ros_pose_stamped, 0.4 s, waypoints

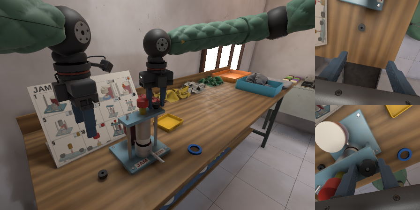R 728 -42 203, 0 0 -100, -26 -97 0, 39. L 697 219 232, 0 0 -100, -100 0 0, 75. Base. Camera 330 309 443, 68 -61 -42, -66 -75 2
right_pose: {position: {x: 0.7276, y: -0.0419, z: 0.2030}, orientation: {x: -0.991, y: 0.130, z: 0.001, w: 0.001}}
right_gripper: {position: 0.0395}
left_pose: {position: {x: 0.6967, y: 0.2194, z: 0.2323}, orientation: {x: 0.707, y: -0.707, z: -0.001, w: 0.002}}
left_gripper: {position: 0.0746}
base: {forward: 0.0000, left: 0.0000, turn_left: 0.000}

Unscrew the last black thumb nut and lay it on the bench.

right_pose: {position: {x: 0.7280, y: -0.0413, z: 0.2024}, orientation: {x: -0.830, y: 0.557, z: 0.002, w: -0.001}}
left_pose: {position: {x: 0.6958, y: 0.2190, z: 0.2331}, orientation: {x: 0.707, y: -0.707, z: -0.002, w: 0.000}}
base: {forward: 0.0000, left: -0.0001, turn_left: -0.001}
